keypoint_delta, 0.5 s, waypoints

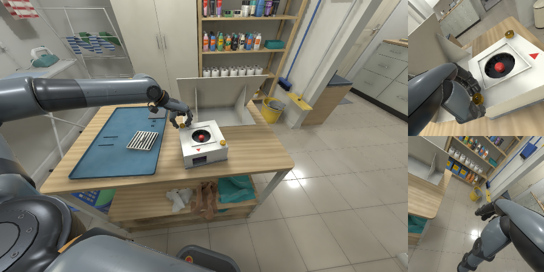R 488 140 134, 0 100 1, 25 -1 97, 96, tips 17 -13 122, 29 106 123, 6 107 125, -18 107 121. L -99 400 471, 0 100 0, -91 0 -41, 29, tips 17 -24 123, 26 -69 124, 6 -70 125, -13 -40 62. Base. Head 15 45. Camera 512, 0 71 70, 100 0 0

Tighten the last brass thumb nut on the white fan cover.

R500500500t500500500i500500500m500500500r500500500 L501501500527500471476500530t500500500i500500500m500500500r500500505 B500500500
